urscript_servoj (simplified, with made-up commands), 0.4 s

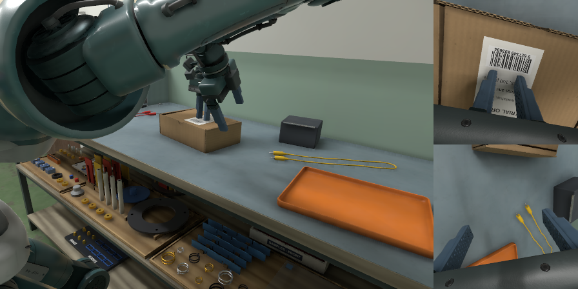R joints 125 43 -118 128 -103 71 -15, 444 -158 145, 51 -3 -86, 85 20 49, 97. L joints 98 7 -102 61 105 -87 47, 540 23 85, -7 1 -100, 10 99 0, 25. Torso joints 320. Base. Camera -111 -560 307, 73 59 -34, 64 -77 4
right: servoj([2.1780, 0.7483, -2.0529, 2.2329, -1.8030, 1.2335, -0.2576])
right: rq_move(31)
left: servoj([1.7181, 0.1233, -1.7802, 1.0687, 1.8399, -1.5230, 0.8134])
left: rq_move(196)
set_torso([0.320])
set_base([0.000, 0.000, 0.0000])

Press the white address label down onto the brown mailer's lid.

right: servoj([2.1990, 0.8246, -2.0589, 2.1684, -1.6669, 1.2564, -0.4876])
right: rq_move(1)
left: servoj([1.7390, 0.2034, -1.7662, 1.2733, 1.8331, -1.5108, 0.9363])
set_base([0.000, 0.000, 0.0004])
